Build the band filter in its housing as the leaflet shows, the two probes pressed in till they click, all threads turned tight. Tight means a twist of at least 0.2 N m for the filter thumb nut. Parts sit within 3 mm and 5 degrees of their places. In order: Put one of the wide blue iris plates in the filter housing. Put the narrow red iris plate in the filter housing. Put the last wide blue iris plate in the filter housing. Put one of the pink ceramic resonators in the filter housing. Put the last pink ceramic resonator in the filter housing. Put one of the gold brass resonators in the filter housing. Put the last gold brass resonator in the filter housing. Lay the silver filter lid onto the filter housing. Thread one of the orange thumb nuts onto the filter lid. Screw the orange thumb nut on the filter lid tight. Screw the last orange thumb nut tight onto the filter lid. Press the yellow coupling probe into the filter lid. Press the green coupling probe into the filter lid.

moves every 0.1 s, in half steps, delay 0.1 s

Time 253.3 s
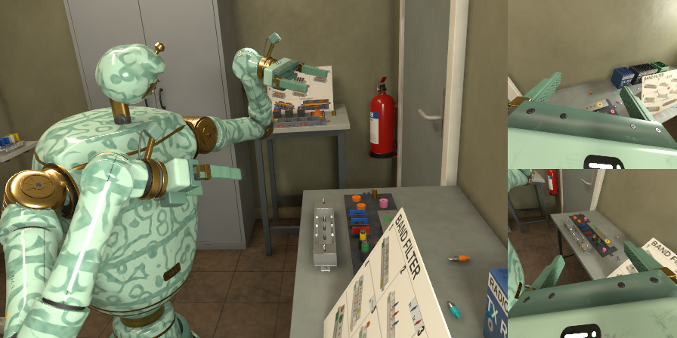C519 R476571441571536561571457444110e407609375 L539542531582523448444513418110e498586604

hold
R498494500e492488494 L498494502
R498482502e479462487 L496480502e500484500
R496464502e471440487 L496464502e498468500
R496452502e470430489 L496452502500500498500e496456504
R498446502e476426489 L496444502e494446506
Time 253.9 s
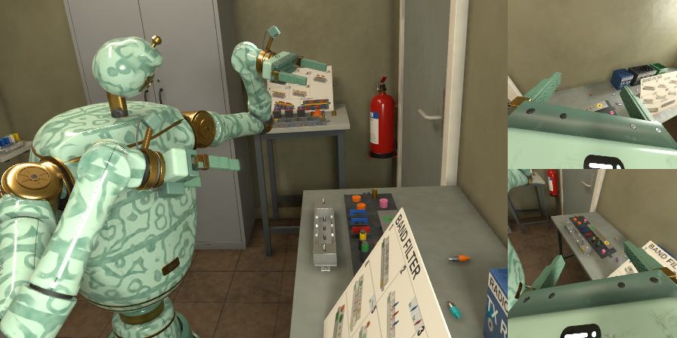C519 R476565441571536561571457443110e403601373 L538536531582523448444513418110e497582604

R498450500e480434493 L498450502e494448506
R500458498e480446497 L500458500e494456504
R500462500e482450499 L500462498e494460504
R500460500e482448499 L500460500e494458504
R500460500e484448499 L500460500e496458504
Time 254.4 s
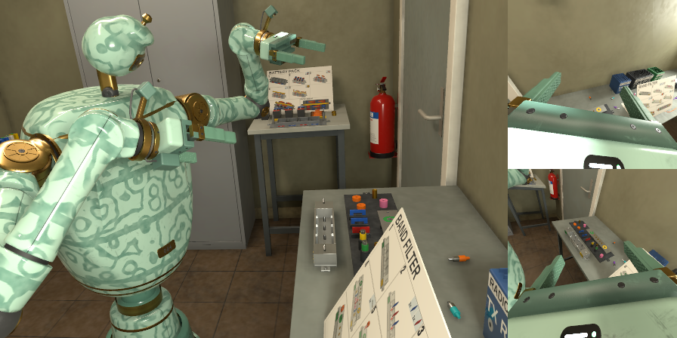C519 R476552441571536561571457443110e398583372 L538524531582522448444514418110e496568606

R500464500e484450499 L502462500e496460502
R500474498e480456501 L502472498e496472500
R502488498e480470501 L502488498500500502500e498488498
hold
hold
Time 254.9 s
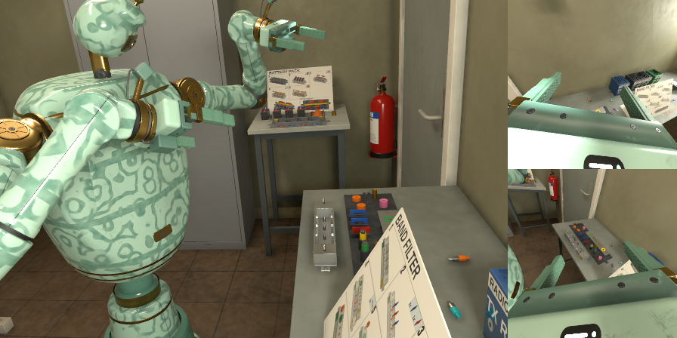C519 R476546441571536561571457444110e393571372 L539517531582523448444513418110e495560606

hold
hold
hold
L498500498500502500500
L497506488504506500500
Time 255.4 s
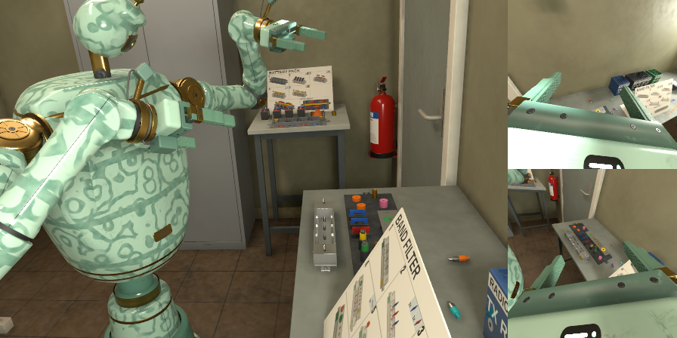C519 R476546441571536561571457443110e393571372 L539517531582523448444513418110e495560606

L495512474508514498500
L492518460512522499500
L488524447514528501500
L481532437514536501500
L473538427512544501500e502498498
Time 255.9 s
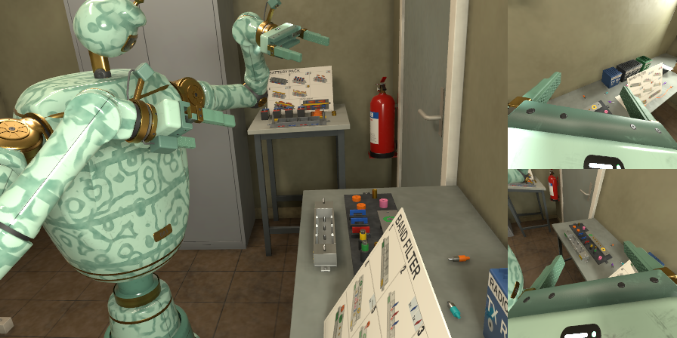C519 R476546441571536561571457443110e393571372 L536523519568529433427522435110e496559605

L464540420510550500500e500494502
L454542420506552504500e500494504
R498498500 L446542417498556508500e502496500
L444534421490554510500e504498498
L447526429479550515500e502496498
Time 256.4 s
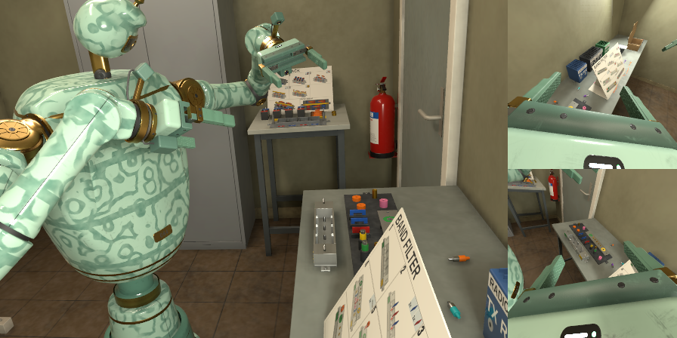C519 R476546441571536561571457443110e393571372 L525534499533533412406520472110e496557606

L453516440471542521500e500496500
L470510451465530524500e500498500
L494504460461516528500e502498498
L523508471461500530500e500498502
L555518483462484532500e500496502
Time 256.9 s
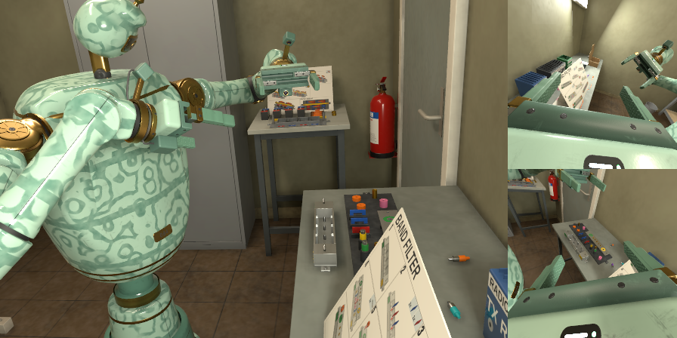C519 R476546441571536561571457443110e393571372 L518537485503508400400495496110e496555606

L582538496468468535500e500496500
L600562513480456535500e498496502
L611590533492446536500e496490504
L614620551506438532500e498488502
L603640571519436531500
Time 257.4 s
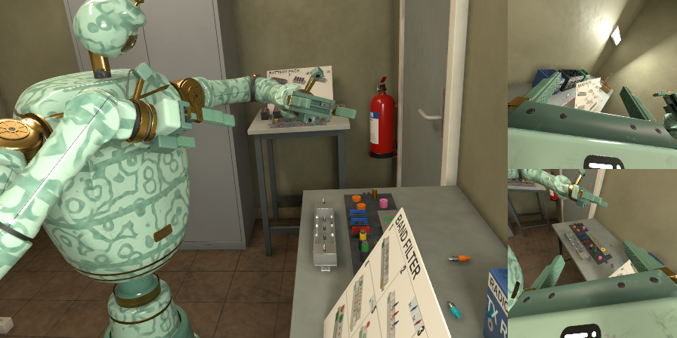C519 R476546441571536561571457443110e393571372 L543555488541496409415463464110e496554606

L586654590529438529500
L561658603537442528500
L539654614543448526500
L519644617547454526500
L501624612547462524500
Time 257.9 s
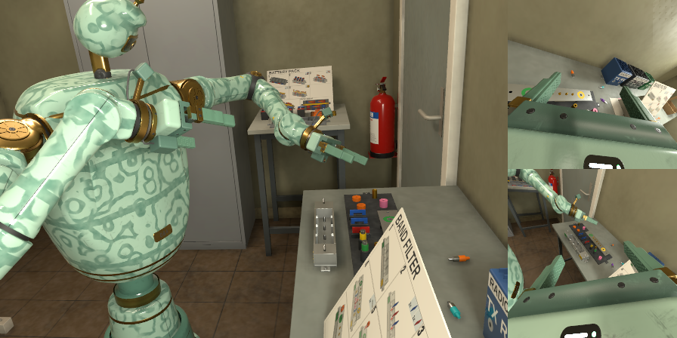C519 R476546441571536561571457443110e393571372 L561597515577535447457467416110e495552607

L487606606545470522500
L480586593539476520500
L478564575531482515500
L481544555523488513500
L488524535516492509500
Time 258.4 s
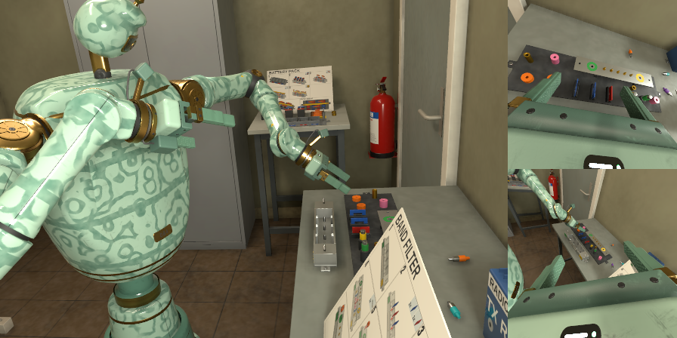C519 R476546441571536561571457443110e393571372 L557622540577562483482496402110e494550608

L495510516
L498502504
hold
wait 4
L500498498
hold
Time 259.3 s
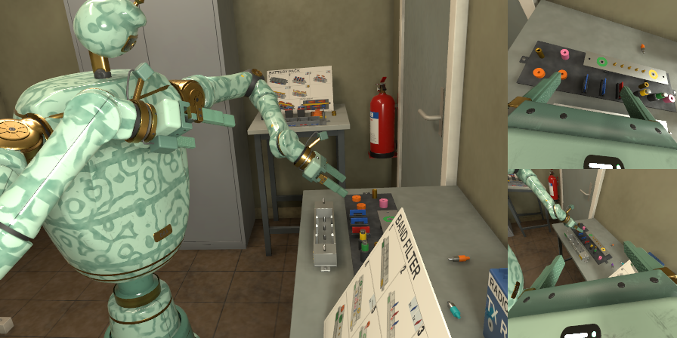C519 R476546441571536561571457443110e393571372 L556624543576564488484500401110e494550608

hold
L500502500500500500460
L506516502502498502460
L516534503502498502460
L526552503502500504460
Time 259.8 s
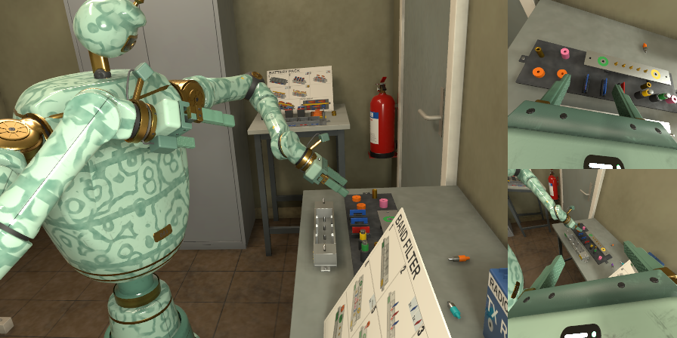C519 R476546441571536561571457443110e393571372 L558628543575565489485501401069e494555607

L530562503502500504460
L532558501502500504481
L530550501502500502500
L526540499
L520526499
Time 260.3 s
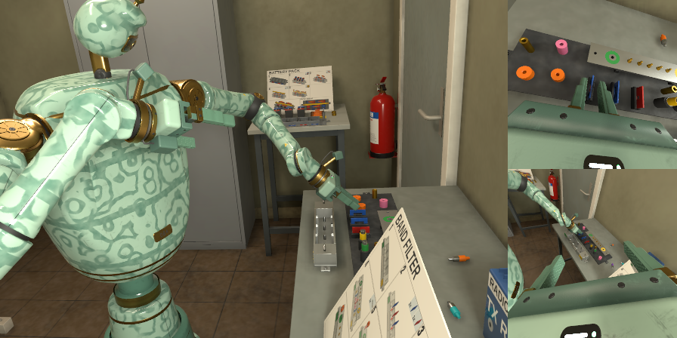C519 R476546441571536561571457443110e393571372 L565642543573568490485502401021e493569604

L510512498
hold
hold
L500500502
hold
hold
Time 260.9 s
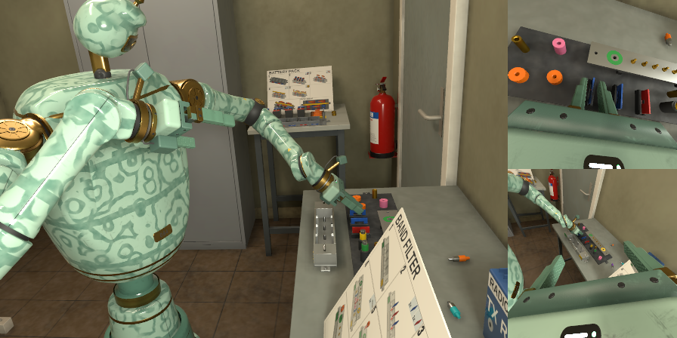C519 R476546441571536561571457443110e393571372 L567644543573568490485502401021e493573603

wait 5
L498498502500500500480
hold
hold
hold
L500486502
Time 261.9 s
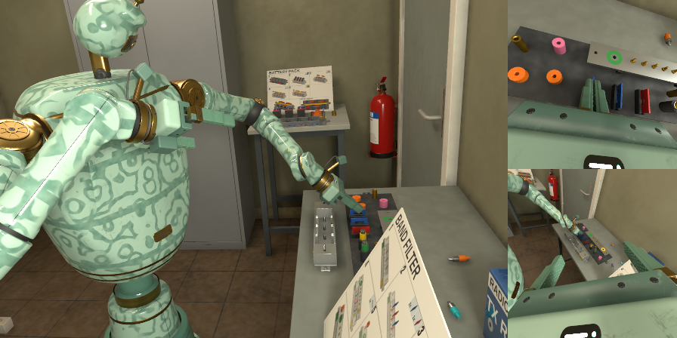C519 R476546441571536561571457443110e393571372 L567644543573568490485502401002e493573603

L498462502
L474448495
L435454485
L407466480
L397476477
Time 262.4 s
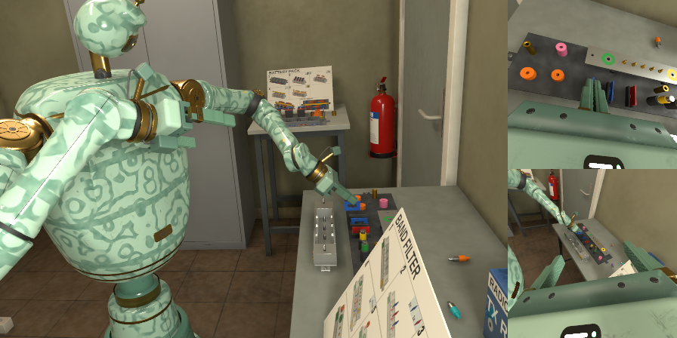C519 R476546441571536561571457444110e393571372 L561635542573567490485502401002e493565606

L413492482
L444512489
L470520493
hold
hold
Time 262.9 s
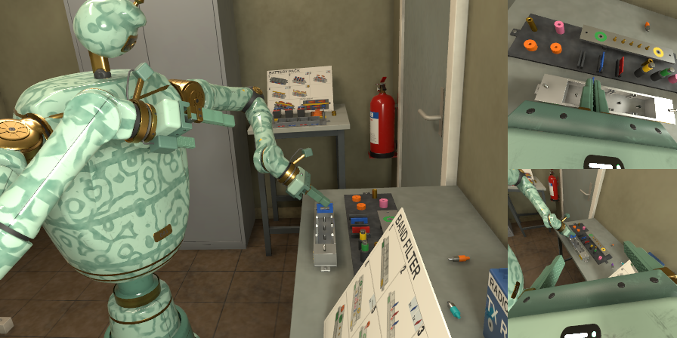C519 R476546441571536561571457443110e393571372 L542634538573567490485502401002e492564607

hold
hold
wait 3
L498510502
L498520502
L500526500
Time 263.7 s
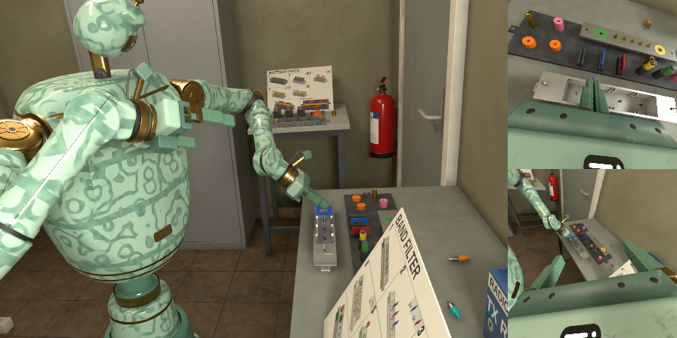C519 R476546441571536561571457443110e393571372 L541636538573567490485502401002e491565607

L500530500
L500532502
L500530502
L500520502
hold
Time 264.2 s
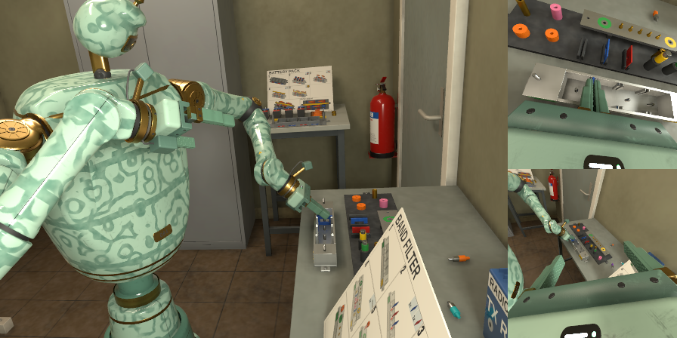C519 R476546441571536561571457443110e393571372 L541645538573567490485502401002e490572606

hold
hold
hold
L500502500500500500518
hold
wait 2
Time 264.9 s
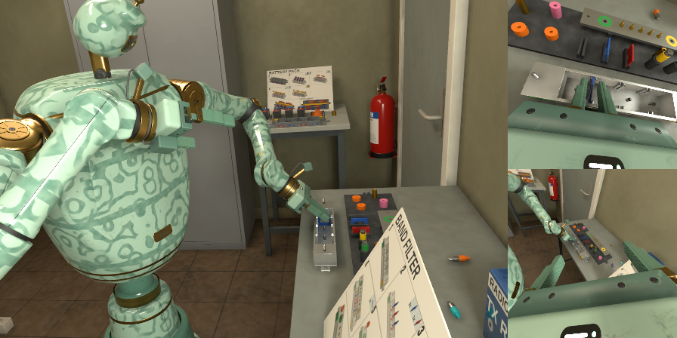C519 R476546441571536561571457443110e393571372 L541645538573567490485502401020e489573606

L500486500
L502464496
L517460477
L540476448
L557492429
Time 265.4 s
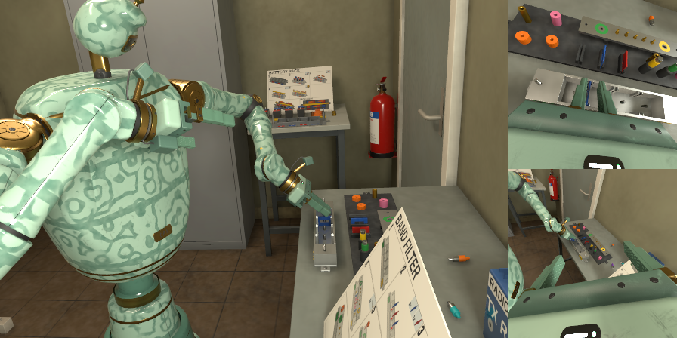C519 R476546441571536561571457443110e393571372 L543639536573567490485502401020e491571606

L564500423
L553502430
L538500450
L521500471500500500500
hold
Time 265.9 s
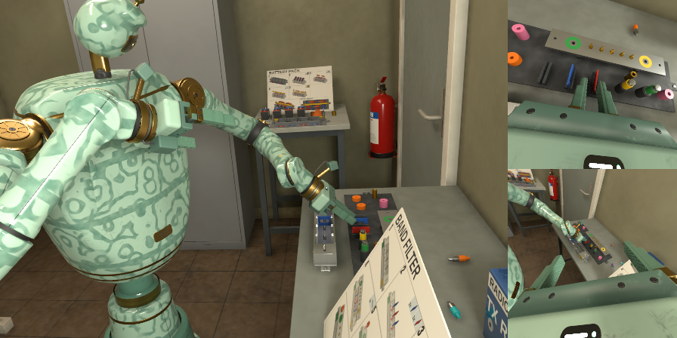C519 R476546441571536561571457443110e393571372 L558639517573568490485502401020e495590589

L500500498
hold
hold
hold
L510512500
L518522499
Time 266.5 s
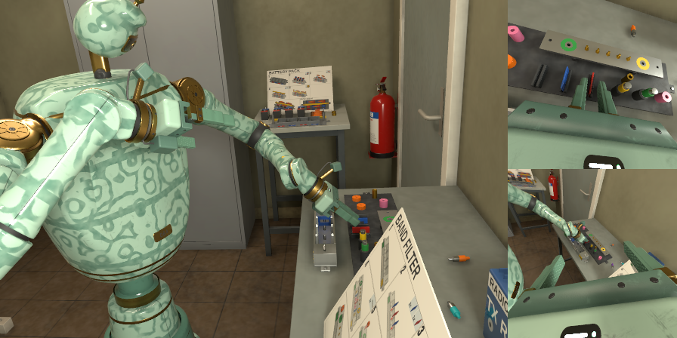C519 R476546441571536561571457443110e393571372 L558640516573568490485502401020e495590589

L520524497
L518522497500498500500
L510514498
hold
hold
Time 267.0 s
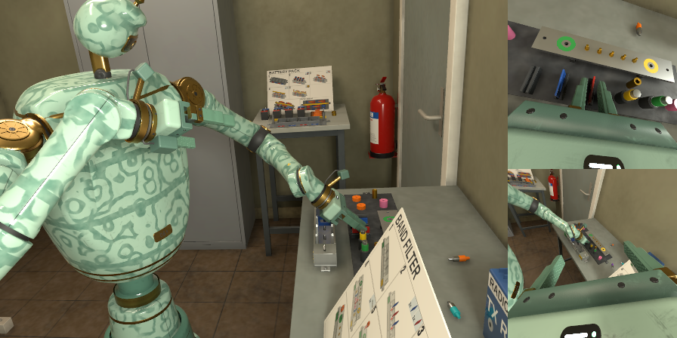C519 R476546441571536561571457443110e393571372 L563645515573568491486502401020e495592586

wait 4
L500498500500500500480
hold
hold
hold
L498486502
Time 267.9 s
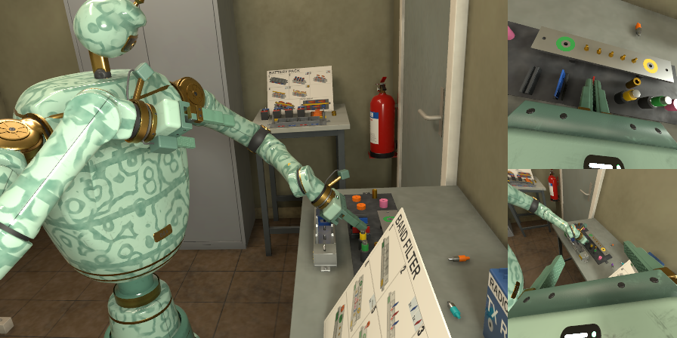C519 R476546441571536561571457443110e393571372 L563645515573568491486502401002e495592586

L496462502
L476450509
L439454521
L414464530500502500500
L402476533
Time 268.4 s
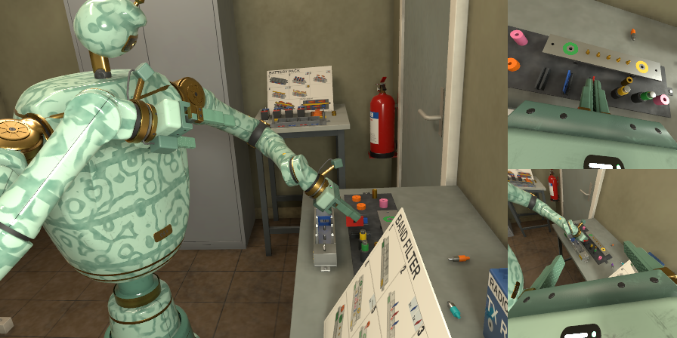C519 R476546441571536561571457443110e393571372 L557636518573568491486502401002e495588591

L417492528
L447514518
L476520509
L492512504
hold
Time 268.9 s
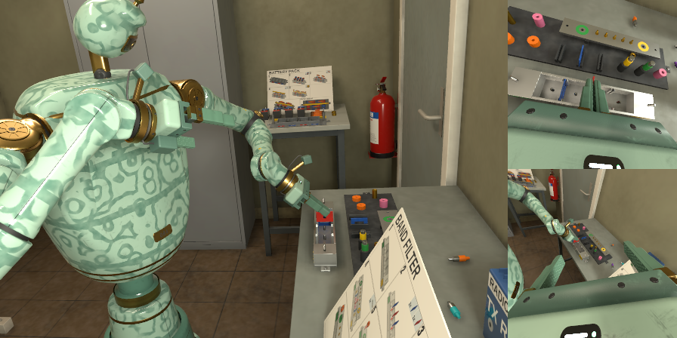C519 R476546441571536561571457443110e393571372 L539635524573568490485502401002e490582600

L498500500
hold
hold
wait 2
L500508500
L500518502
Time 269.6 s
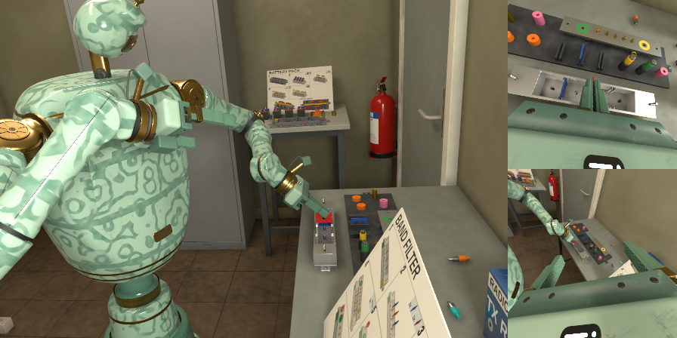C519 R476546441571536561571457443110e393571372 L539636524573568490485502401002e490583600

L500526502
L500532500
L500532500
L500528500
L500518502
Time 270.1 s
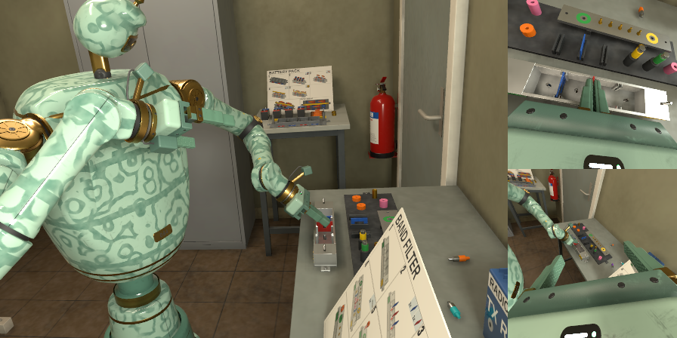C519 R476546441571536561571457443110e393571372 L539644524573568490485502401002e489586599

hold
hold
L500500500
hold
hold
hold
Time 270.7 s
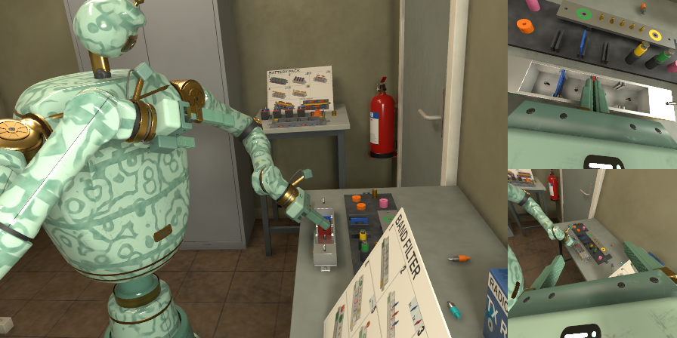C519 R476546441571536561571457443110e393571372 L539645524573568490485502401002e488587598

L498500500500500500518
hold
hold
L500498502
L500488502
L502472500
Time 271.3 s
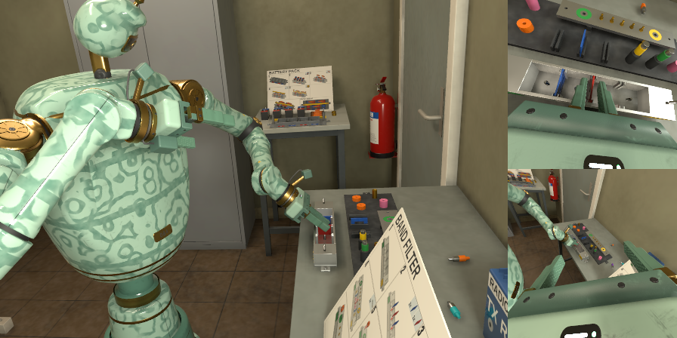C519 R476546441571536561571457443110e393571372 L539645524573568490485502401020e488587598

L520466503
L549470512
L573482519
L579494522
L567500519
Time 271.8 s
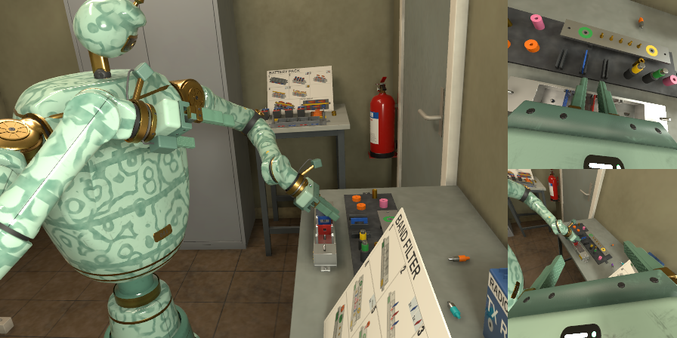C519 R476546441571536561571457443110e393571372 L549639527573568490485502401020e492581599

L547500514
L528498509
L512498505
hold
hold
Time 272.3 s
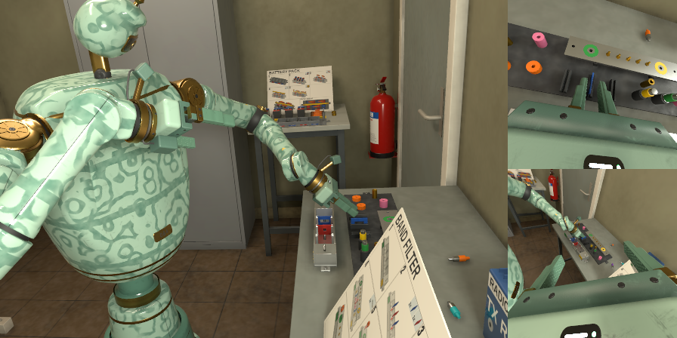C519 R476546441571536561571457443110e393571372 L560639530573568490485502401020e494579599

hold
L498500500
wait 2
L508510498
L518522497
L522526499
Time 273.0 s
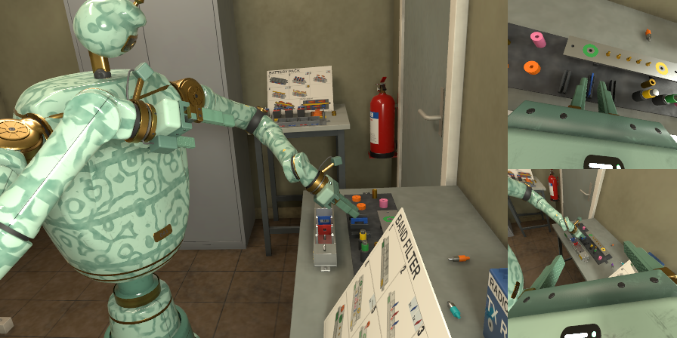C519 R476546441571536561571457443110e393571372 L562641529573568490485502401020e494579598

L518524499
L510512498
hold
hold
hold
L500500502
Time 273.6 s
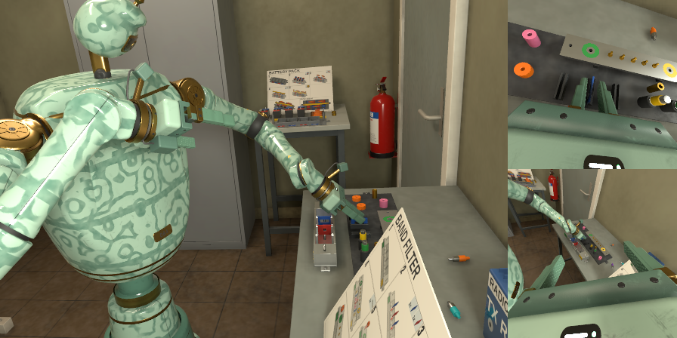C519 R476546441571536561571457443110e393571372 L565645529573568490485502401020e494583596

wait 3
L500498500500500498480
hold
L498500500500500500500
hold
L498488500
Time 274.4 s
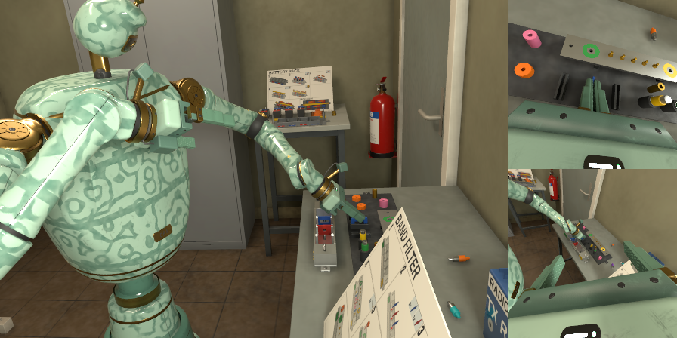C519 R476546441571536561571457443110e393571372 L565645529573568490485502401002e494583596

L498466498
L483454487
L453456468
L432468455
L420478446
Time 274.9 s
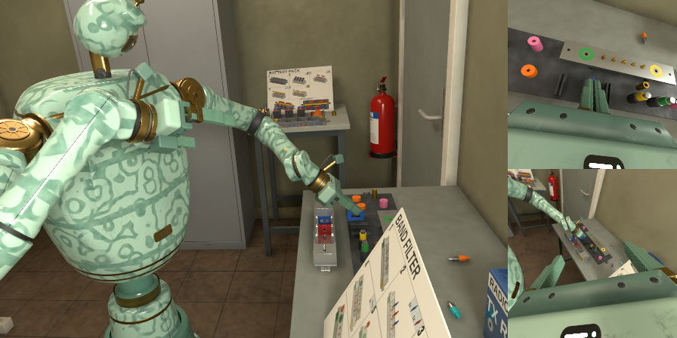C519 R476546441571536561571457443110e393571372 L560637526573568490485502401002e495581597

L417484444
L419488444
L434498455
L461514474
L481520487
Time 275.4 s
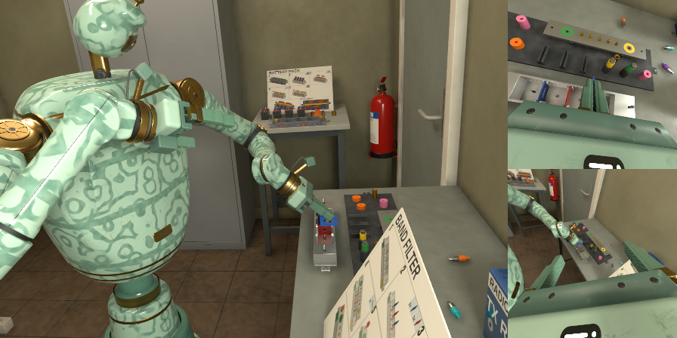C519 R476546441571536561571457443110e393571372 L538633511573567490485502401002e491595588

hold
hold
L500500502
hold
hold
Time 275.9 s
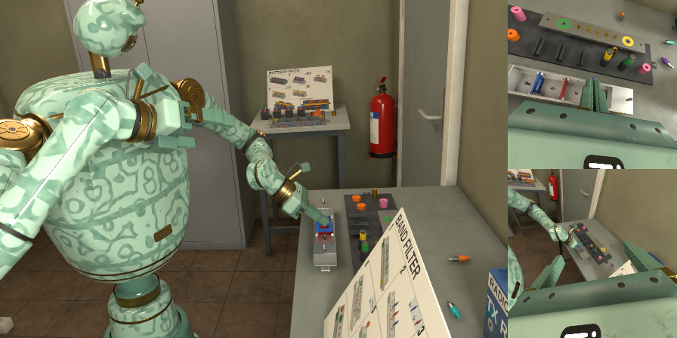C519 R476546441571536561571457443110e393571372 L537635510573568490485502401002e490596588

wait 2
L500510500500500502500
L502520500
L502526500
L500530500
L498532500
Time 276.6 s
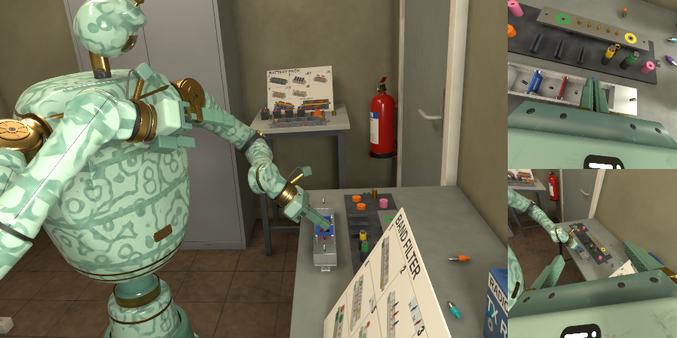C519 R476546441571536561571457443110e393571372 L537639510572568490485502401002e490596588

L498530500
L500520500
L500506502
hold
hold
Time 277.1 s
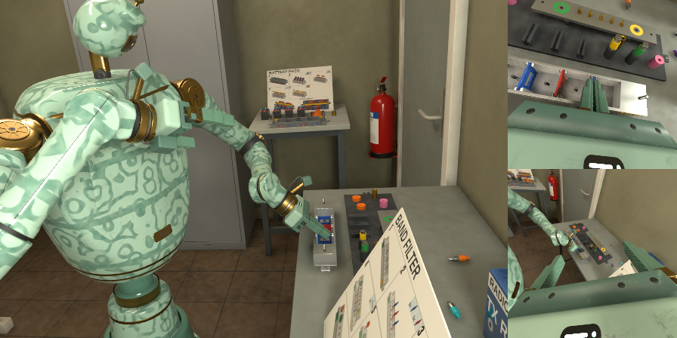C519 R476546441571536561571457443110e393571372 L537645510573568490485502401002e489598587

hold
L500502500500500500532
hold
hold
hold
L498486500
